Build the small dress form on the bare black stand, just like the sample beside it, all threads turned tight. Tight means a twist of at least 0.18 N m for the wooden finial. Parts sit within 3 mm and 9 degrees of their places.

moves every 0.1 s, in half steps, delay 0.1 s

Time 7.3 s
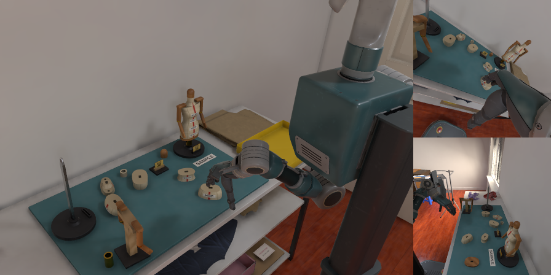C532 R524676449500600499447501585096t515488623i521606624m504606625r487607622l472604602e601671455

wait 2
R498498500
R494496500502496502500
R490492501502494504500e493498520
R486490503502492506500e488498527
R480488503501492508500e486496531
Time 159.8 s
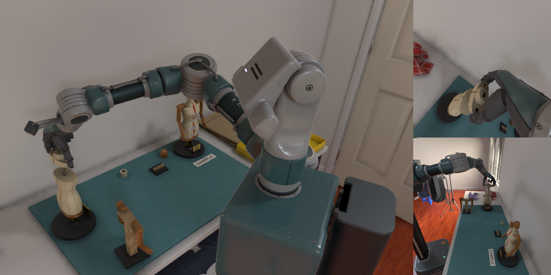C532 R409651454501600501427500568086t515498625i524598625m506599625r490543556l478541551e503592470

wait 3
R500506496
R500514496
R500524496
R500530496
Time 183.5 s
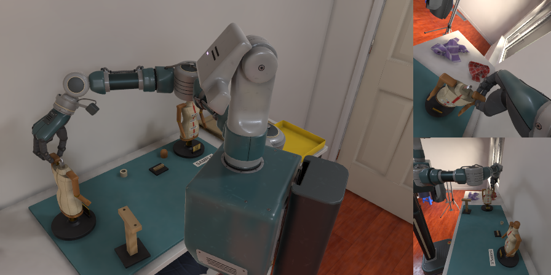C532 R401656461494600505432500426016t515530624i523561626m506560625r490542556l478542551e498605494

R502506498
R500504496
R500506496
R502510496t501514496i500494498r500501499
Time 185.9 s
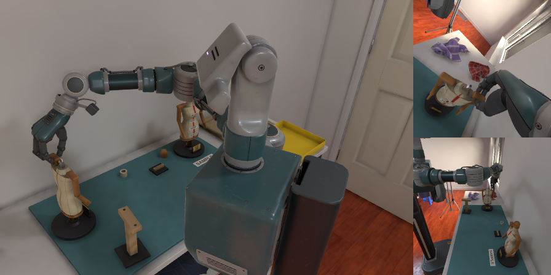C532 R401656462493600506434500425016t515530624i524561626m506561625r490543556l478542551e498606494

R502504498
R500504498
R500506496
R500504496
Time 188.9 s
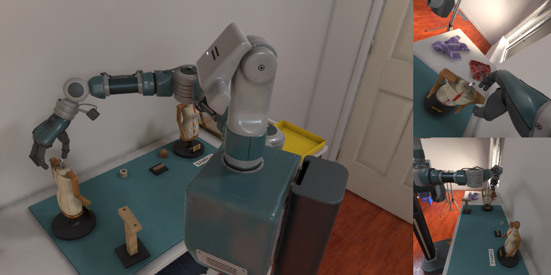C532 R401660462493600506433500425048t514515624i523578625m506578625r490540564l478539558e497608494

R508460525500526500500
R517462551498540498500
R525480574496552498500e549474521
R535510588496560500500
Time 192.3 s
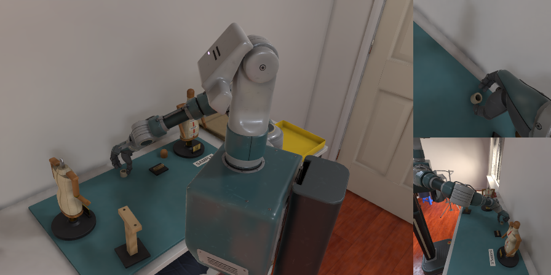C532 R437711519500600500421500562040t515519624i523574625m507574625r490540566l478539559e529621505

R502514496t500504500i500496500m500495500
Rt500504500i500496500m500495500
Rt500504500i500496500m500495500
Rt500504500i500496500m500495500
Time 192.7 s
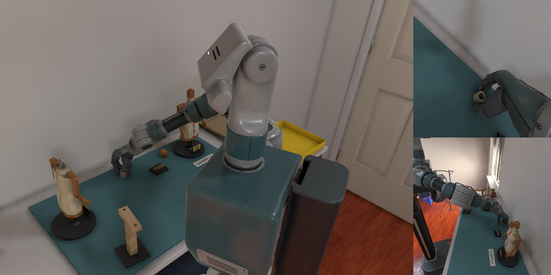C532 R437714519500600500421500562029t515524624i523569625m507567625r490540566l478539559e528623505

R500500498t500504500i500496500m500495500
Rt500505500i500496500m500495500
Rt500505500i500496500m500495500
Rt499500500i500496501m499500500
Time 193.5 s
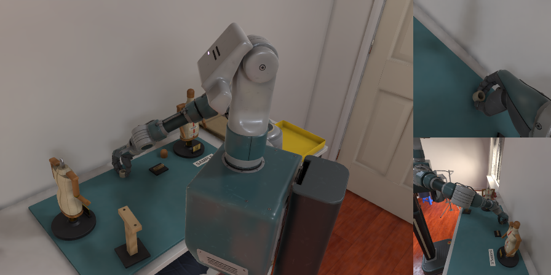C532 R437714519500600500421500562019t515530624i523565626m507562625r490540564l479540558e528623505

R502492498t501511497i500494498m499493497r500500497e498494500
R500486496m499493498r500500497l500500498e500488500
R499470490r500500497l500500498e502484502
R495456480t501512497r500500497l500500498
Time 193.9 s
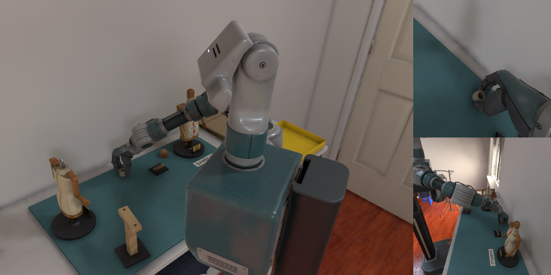C532 R437712519500600500421500562018t516530624i524564625m506560625r490540561l479540555e528621505

R487430459500502500500l500501498
R478410438t500512497i498494499r500501497l500501498
R473400424500502500500t500513496i498493498l500501498
R471400418t500514496i498492498m500493497l500501498
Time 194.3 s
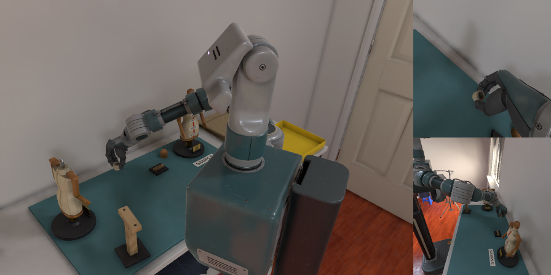C532 R432695508500600500422500563018t516530624i524564625m506560625r491541558l478541553e529615506

R471402418r499501499e472458494
R467402416r499501499e464452492
R465406414
R462410409500498500500
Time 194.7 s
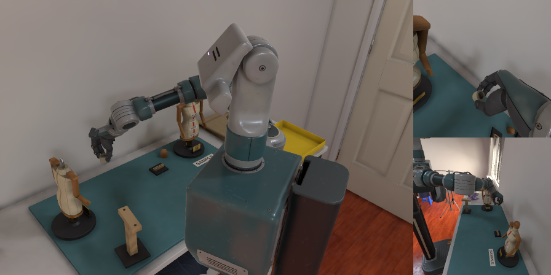C532 R425674491500600500422500563017t515530624i523564625m506560625r490542557l478542551e521607504

R462416407r500502499
R462416407e440458474
R460416405e436452468
R460418405e434454462
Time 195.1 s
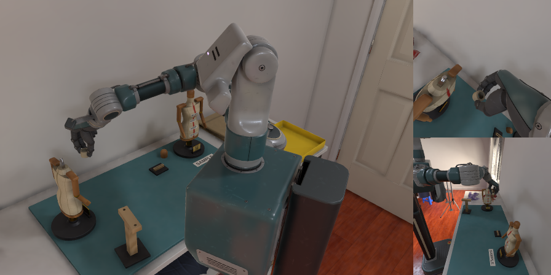C532 R417657472500600500422500562017t515530624i523564625m506560625r490543556l478542551e508598498

R463432412e438462460
R469446422e446470463
R477472444e460484471
R486496465
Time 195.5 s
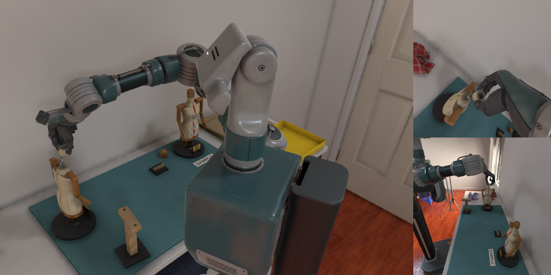C532 R410646457500600500422500562017t515530624i523564625m506560625r490543556l478542551e499592492

R495506484
hold
R500500496500498500500
hold
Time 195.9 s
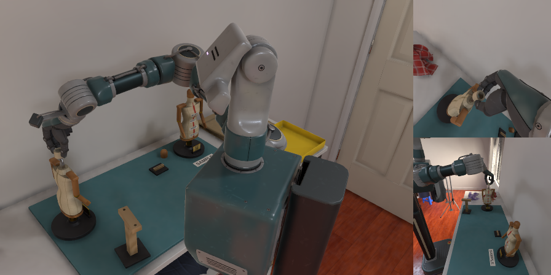C532 R409646454500600500421500562017t515530624i523564625m506560625r490543556l478542551e495591489

hold
R502504500502500500500
R504508502504500500500
R504510500
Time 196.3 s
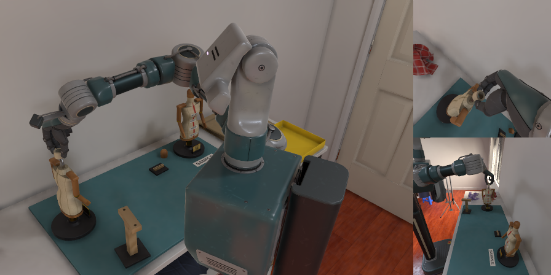C532 R409647455500600501421500561017t515530624i523564625m506560625r490543556l478542551e495592489

R502508498
R502506496502500500500
R502506496
R500508496
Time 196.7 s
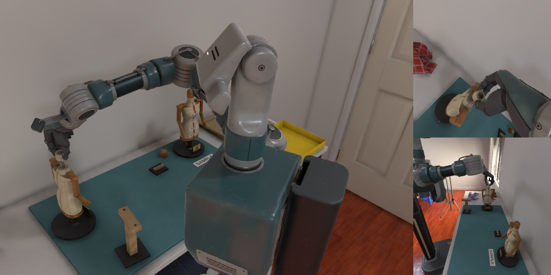C532 R410649455500600502421499562017t515530624i523564625m506560625r490543556l478542551e495592490

R500510498
hold
hold
hold
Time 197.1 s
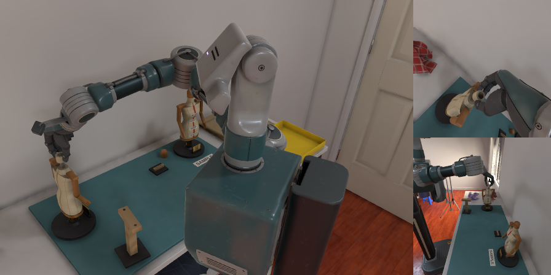C532 R410650455500600502421499561017t515530624i523564625m506560625r490543556l478542551e495593490

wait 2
R500506496
R502516496
R502524496500500498500
R502524496
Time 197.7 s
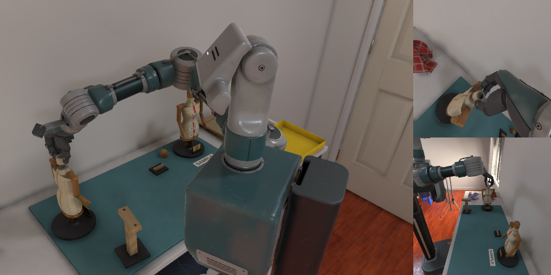C532 R410653455500600502421499561017t515530624i523564625m506560625r490543556l478542551e495594490

R500518496
R500512496t499514496i499491497m501494497
hold
hold
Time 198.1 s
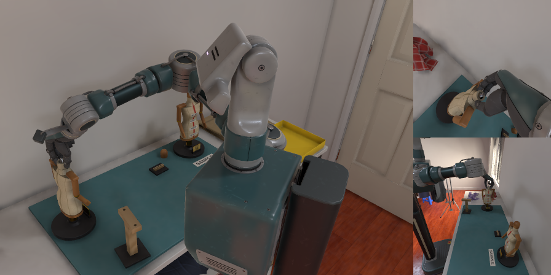C532 R410656455501600502421499562017t515530624i524564625m507561625r490543556l478542551e494596490

hold
hold
hold
Rt500507498i499496499m500497499
Rt500501500i500500501m500499500
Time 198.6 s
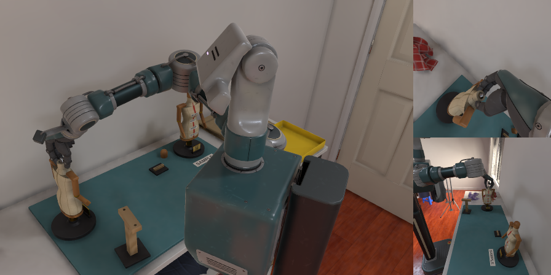C532 R410656455501600502421499561017t514530624i524563625m507561625r490543556l478542551e494596490

Rt500499500i500501500m500501500
R502500496t500499500i500502500m500502500
Rt500498500m500502500
Rt500497500i500503500m500503500
Rt501492500i500508500m500511500r500498503l500498502
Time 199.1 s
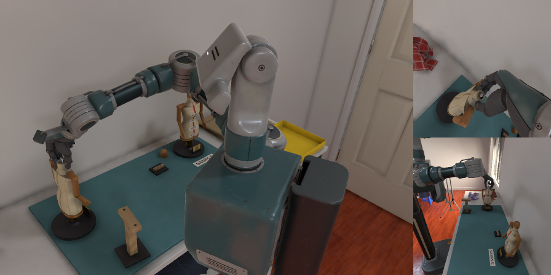C532 R410656455501600502421499562022t514528624i524566625m507563626r490543556l478542551e494596490

Rr500499503l500499503
Rm499508500r500498507l501498506
Rr500500504
Rl500500503
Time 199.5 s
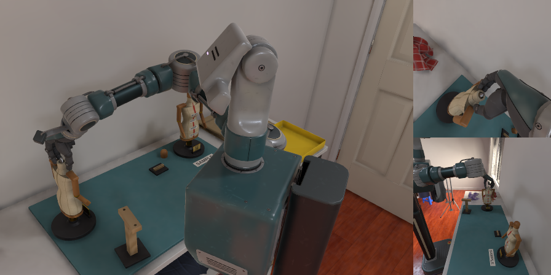C532 R410656455501600502421499561039t515520624i524574625m507574626r490541561l478540556e494596490

Rr500500502l500500502
R500488498l500500502
R500470498r500500502e502482496
R502456496r500500502
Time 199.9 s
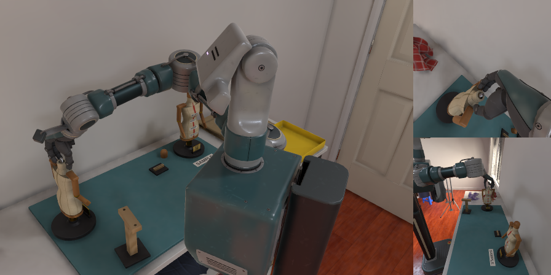C532 R410654455501600502421499562040t515520624i524574625m506574626r490541564l478539559e494595490

R502450494
R502462496r500499501
R500480498r500499501
hold
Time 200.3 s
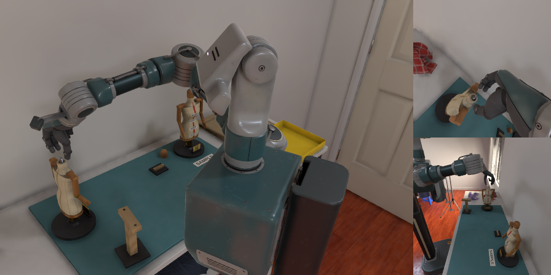C532 R410646455501600502421499561040t515520624i524574625m506574626r490541566l478540559e495591489

hold
hold
hold
R506492502500510500500t500497500i500503500m500502500
R513488513498522500500t500494500i500506500m500506500
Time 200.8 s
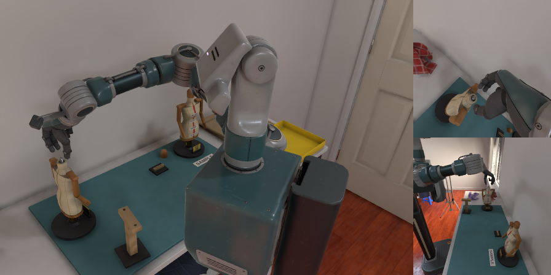C532 R410646455501600502421499561040t515520624i524574625m506574626r490540566l478540559e495591489

R528510536496536498500
R541542557496548496500e515514515
R552574569494558496500e517528519
R556592570492564498500e517542521
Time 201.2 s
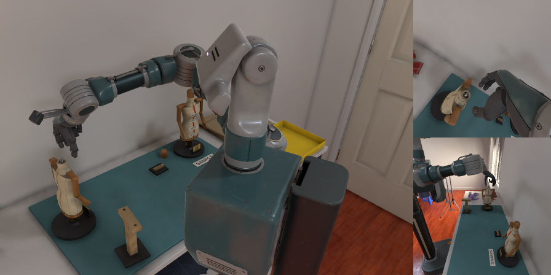C532 R416651464503600499443503582051t515514624i524580625m506580626r490540566l478540559e498594492

R556604560492568498500e511552519
R555608552492570498500e505558514
R551608545492570499500e505560512
R553602547494570502500e511556513
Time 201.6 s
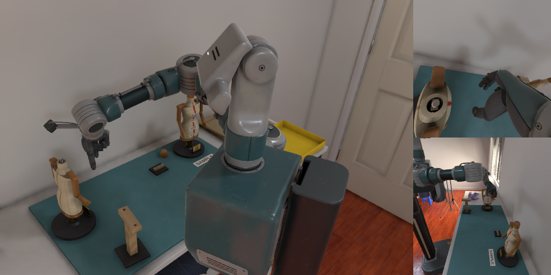C532 R426670475503600492482509598051t515514624i524580625m506580626r490540566l478540559e500602495

R558584562494570502500e523546515
R563566582494570502500
R566548600496568504500
R567538610496566504500
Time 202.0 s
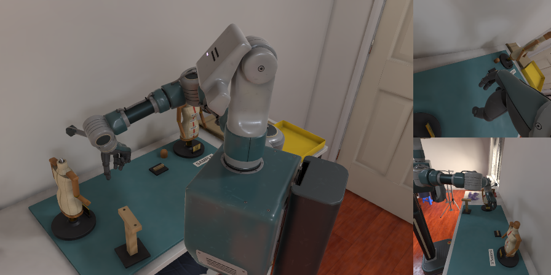C532 R440690491496599487539514591051t515514624i524580625m506580626r490540566l478540559e508614500

R567528614496564502500e553516519
R565520614498562502500e543510513
R563514616498560502500e539510510
R565512618500558502500e530512508
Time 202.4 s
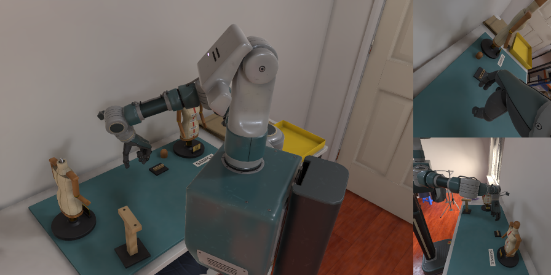C532 R453696516488599488575517563051t515514624i524580625m506580626r490540566l478540559e518617503

R565512618500556504500e522514505
R561510616500556504500
R558520604500554504500
R549526587500550502500
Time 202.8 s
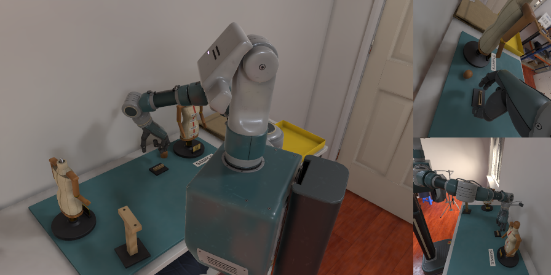C532 R466699542482598494594519527051t515514624i524580625m506580626r490540566l478540559e521620504

R532526558500538502500
R518526529502524502500
R507516508502512500500
R504504500
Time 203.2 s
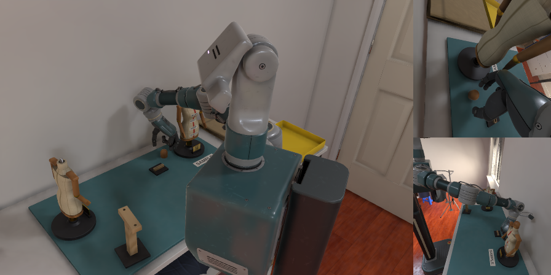C532 R472705554479598498598521503051t515514624i524580625m506580626r490540566l478540559e516625502

hold
hold
hold
R502518496t500507500i500495500m500494500
R502536496
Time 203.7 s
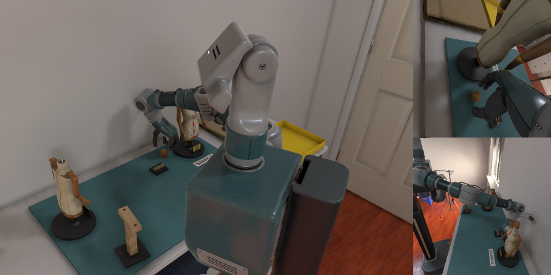C532 R472705554480598498598520503051t515514624i524580625m506580626r490540566l478540559e516626502

R502540496i500495500
R502528496502500500500t500504500i500495500m500494500
Rt500504500i500495500m500494500
R502502496t500504500i500495500m500494500
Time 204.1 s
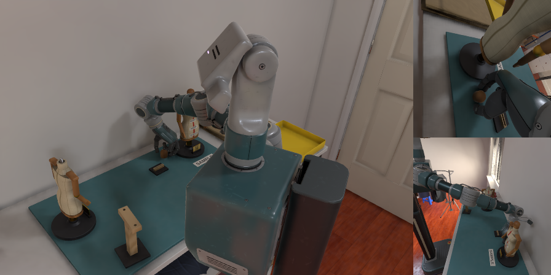C532 R472713554480598499598520503036t515521624i524573625m506572626r490540566l478540559e513630500

Rt500504500i500495500m500494500
Rt500504500i500495500m500494500
Rt500504500i500495500m500494500
Rt500499500i500495500m500500499
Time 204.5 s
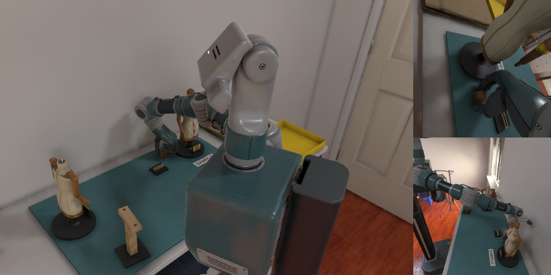C532 R472714554480598499598520503026t515525625i524567625m506566626r490540566l478540559e513630500

Ri500495500
Rt500505499i499499500m500496499
Rt501512498i499498499m500494499r500500498l501500499
R502496494t501513498m500494499r500500497l501500497
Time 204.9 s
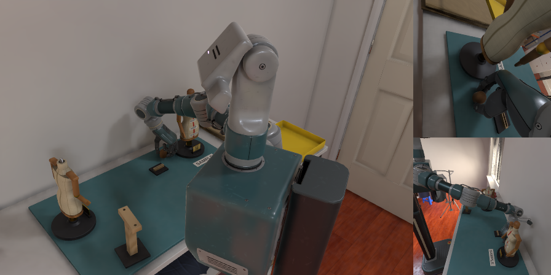C532 R472714554480598499598520503025t515524625i524564626m506565625r490540566l478540559e513630500

R502490494t501512497i499496498m500494498
R502484494500498500500i499495498r500500497
R501476488500488500500m500493497r500500497l500500498
R500470476500474500500t500511497l500500498e531468516
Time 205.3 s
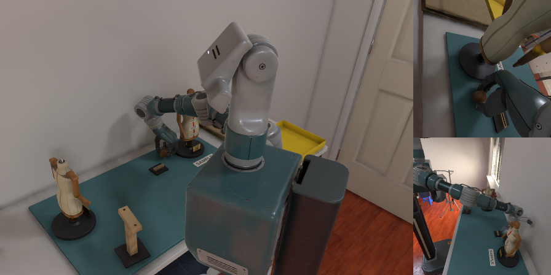C532 R472712554480598499598520504023t515526624i523564625m506565626r490540562l479540556e515628501

R501458454500460500500t500512497r500500497l500501498
R500452434500450500500t500513497m500493497l500501498
R499448416502442500500t500514497i499494499m499492497r500501497l500501498
R498448404502434500500t500515496m499491497l500501498
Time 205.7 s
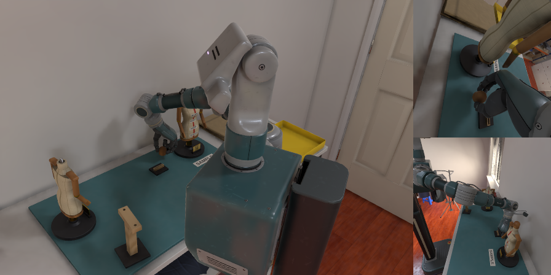C532 R472704545481598494594520529023t515526624i523564625m507564625r490540560l479540554e526621505

R497446396500432500500r500501498l500501498
R495446393498430498500
R491446391498430498500r499501499
R489446393500430500500
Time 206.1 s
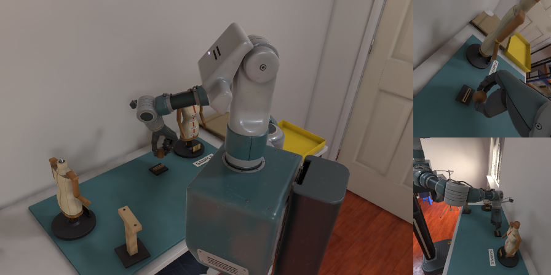C532 R471692522487598485564520574023t515526624i523564625m506564626r490541557l478542551e541614506

R485446395500432500500
R482446397500432500500r500501499
R470446402500432500500
R460446407500432498500e474468498
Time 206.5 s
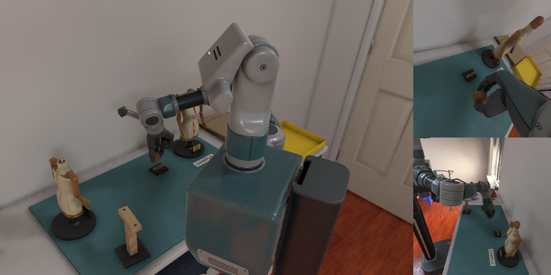C532 R469682502494598481526519594023t515526624i523564625m506564626r490542557l478542551e543613506

R441444416498432498500
R422440427498432500500
R412442434498434500500
R410442436500432500500
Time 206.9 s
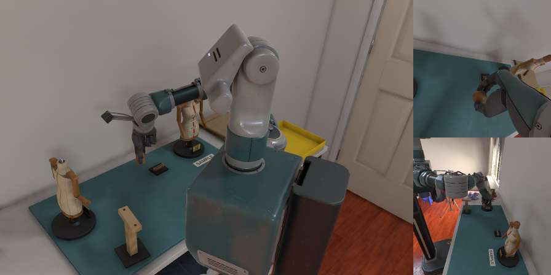C532 R455669484506598481472520594023t515527624i523564625m506564626r490542556l478542551e531605505

R410442436500432500500
R410442438500432500500e435470482
R412442440500430500500e435470478
R412444438500430500500e437476476
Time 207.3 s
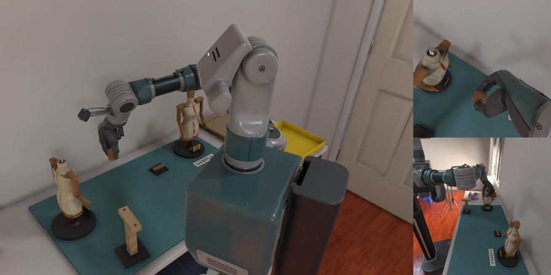C532 R435657471515598486431520569023t515527624i523564625m506564626r490542556l478542551e516599501

R414446440500430500500e438484474
R416448441500432500500e436486470
R425460447500436500500t499514496i500494498m500491496r500501500
R439476456500442500500
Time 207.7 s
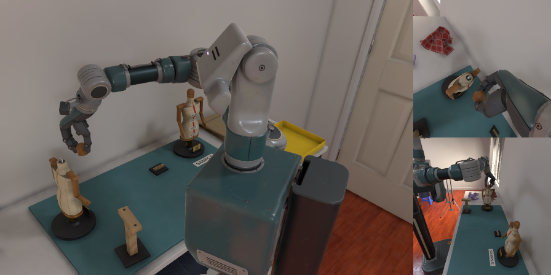C532 R417646459520598494406521527023t515527624i523564625m506564626r490542556l478542551e502596495

R460492469500454502500
R477504483500468502500
R493508492500482500500
hold
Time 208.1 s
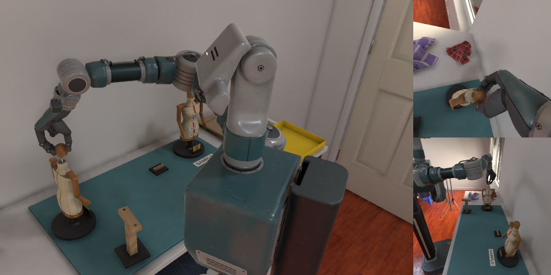C532 R409645454521598500402521499023t514526624i524563625m506564625r490543556l478542551e497597492

hold
hold
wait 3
R502500496
R502502496
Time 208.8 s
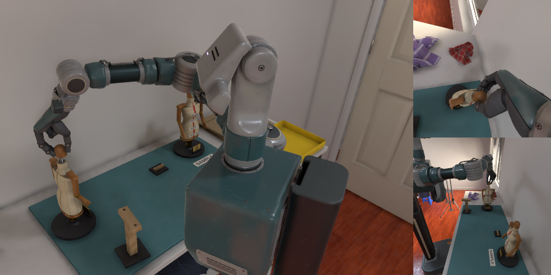C532 R409645454521598501402521497023t514526624i524563625m506564625r490543556l478542551e497598492

hold
hold
hold
R500498496502500502500
R500500496505500508500t501515497m500490496
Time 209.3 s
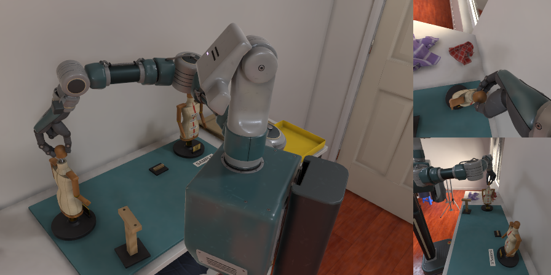C532 R409646454520598501402520497023t514526624i524563625m506564625r490543556l478542551e497598492

R500504496509500513500
R502506496511500515500
R502504494509500513500
R502504494
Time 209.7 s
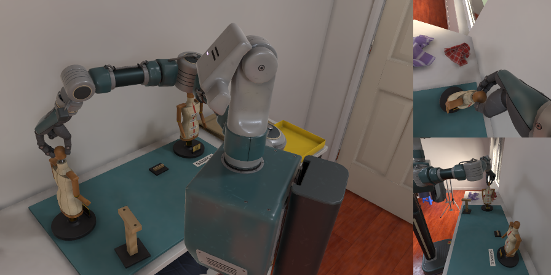C532 R409647454511599507401511498023t515526625i524563625m506564625r490543556l478542551e499598494

R500506496502500502500
R500508498
R500508498
R500506498
